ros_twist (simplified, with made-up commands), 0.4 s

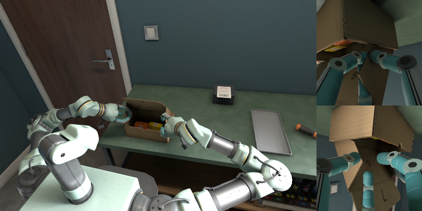R 461 -110 949, 60 61 -51, -51 79 34, 31, tips 0 -24 147, 19 11 147, -22 11 148. L 509 103 926, 61 -46 -65, 35 89 -30, 4, tips 0 11 146, 5 -4 146, -2 -13 145. Base. Camera -180 -327 1580, 74 28 -61, 29 -95 -9

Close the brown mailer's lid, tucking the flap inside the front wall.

right_twist: {linear: {x: -0.002, y: -0.068, z: 0.058}, angular: {x: 0.37, y: -0.16, z: 0.58}}
right_gripper: {position: 0.043}
right_thumb: {thumb_x: 0.000, thumb_y: 0.000, thumb_z: 0.000}
right_index: {index_x: 0.000, index_y: 0.000, index_z: 0.000}
right_middle: {middle_x: 0.004, middle_y: 0.002, middle_z: -0.001}
left_twist: {linear: {x: 0.000, y: -0.001, z: 0.000}, angular: {x: 0.00, y: 0.00, z: 0.00}}
left_gripper: {position: 0.000}
left_thumb: {thumb_x: 0.000, thumb_y: 0.000, thumb_z: 0.000}
left_index: {index_x: 0.000, index_y: 0.000, index_z: 0.000}
left_middle: {middle_x: 0.000, middle_y: 0.000, middle_z: 0.000}
cmd_vel: {linear: {x: 0.000, y: 0.000}, angular: {z: 0.000}}
